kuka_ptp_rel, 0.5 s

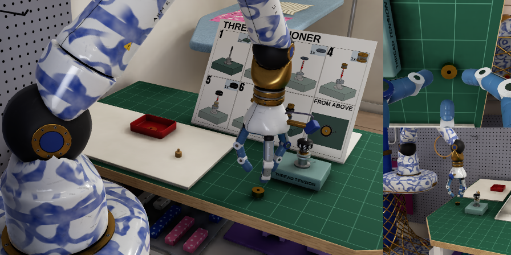R joints 41 34 24 110 -22 40 -154, 468 -157 65, 0 0 -100, -87 49 0, 40, tips 0 -27 146, 25 14 147, -24 14 147. Torso joints 444. Base. Camera -349 -438 551, 80 43 -42, 49 -87 2

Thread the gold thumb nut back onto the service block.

PTP_REL {A1 -0.51, A2 1.09, A3 -0.71, A4 0.80, A5 -0.97, A6 -1.86, A7 0.88}
GRIP(39.7)
